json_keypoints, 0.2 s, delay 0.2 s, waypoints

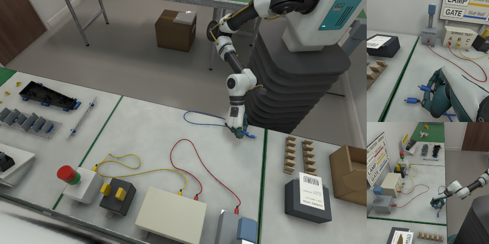R 288 -278 845, 26 42 -87, 83 -56 -3, 3, tips 18 34 106, 18 58 108, 7 45 66, -10 42 58, -22 41 53. Base. Camera 704 -566 1587, -55 3 -83, 6 100 0
{"arm": {"points": [257.3, -328.4, 949.7, 278.5, -271.6, 845.5, 297.4, -284.3, 844.9], "thumb": [17.9, 33.6, 106.1], "index": [18.3, 58.0, 107.9], "middle": [6.7, 44.8, 65.8], "ring": [-10.1, 42.4, 57.8], "little": [-21.9, 40.6, 52.5]}, "base": [0.0, 0.0, 0.000]}

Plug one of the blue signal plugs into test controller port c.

{"arm": {"points": [291.2, -370.2, 962.2, 328.3, -321.3, 858.6, 341.9, -336.3, 858.3], "thumb": [17.9, 38.1, 104.1], "index": [19.3, 52.5, 104.9], "middle": [6.7, 44.8, 64.3], "ring": [-10.2, 42.6, 57.7], "little": [-20.9, 41.6, 51.5]}, "base": [0.0, 0.2, 0.000]}
